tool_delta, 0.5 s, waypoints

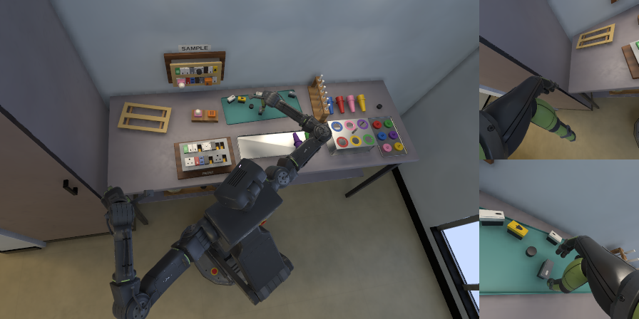R 281 1300 963, 0 100 1, 12 -1 99, 57, tips 15 11 124, 24 83 125, 7 83 126, -10 40 66, -22 39 59. L -317 1071 300, 0 100 0, 63 0 -77, 96, tips 15 12 123, 21 -106 124, 4 -106 125, -13 -107 122, -28 -104 102. Base. Camera 1377, 10 90 42, 99 -11 0

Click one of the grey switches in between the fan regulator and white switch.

R504497533501500499499t500500500i500499500m500499500r500500499l500500500 L500500500500500500500 B500500500
